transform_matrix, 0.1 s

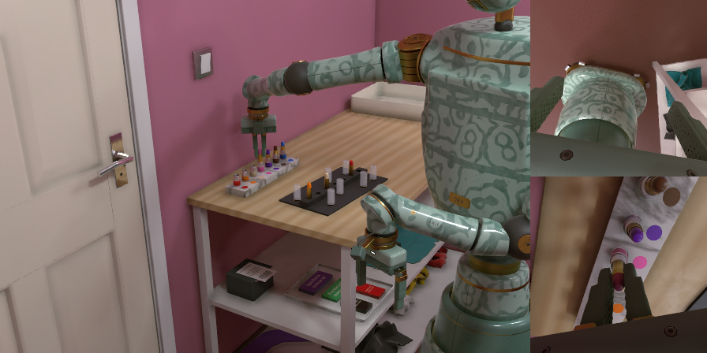R 212 -758 89, 0 1 -100, -83 55 0, 13. L 385 -5 17, 0 0 -100, 0 -100 0, 110. Base. Camera 1239 897 801, -49 -78 -38, -84 55 -4
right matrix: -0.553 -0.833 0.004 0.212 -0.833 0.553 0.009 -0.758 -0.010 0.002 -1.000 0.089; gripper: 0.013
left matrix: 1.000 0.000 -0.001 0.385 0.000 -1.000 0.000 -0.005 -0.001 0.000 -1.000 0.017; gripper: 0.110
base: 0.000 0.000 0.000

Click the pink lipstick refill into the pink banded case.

right matrix: -0.553 -0.833 0.004 0.212 -0.833 0.553 0.008 -0.758 -0.009 0.001 -1.000 0.083; gripper: 0.000
left matrix: 1.000 0.000 0.000 0.385 0.000 -1.000 0.000 -0.005 0.000 0.000 -1.000 0.017
